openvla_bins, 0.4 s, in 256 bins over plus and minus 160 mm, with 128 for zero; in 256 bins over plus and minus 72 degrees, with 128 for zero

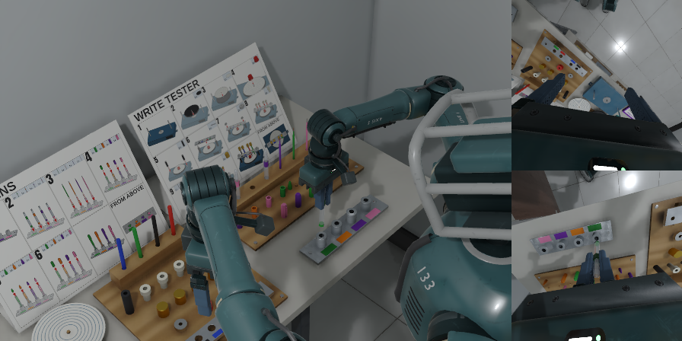R 149 68 1611, 3 74 67, -71 48 -51, 10. L -65 181 1195, 4 74 67, -27 65 -71, 110. Base. Camera 2134, -4 -74 -67

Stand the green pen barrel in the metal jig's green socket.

129 144 141 128 128 128 18 128 128 128 128 128 128 255 128 128 128
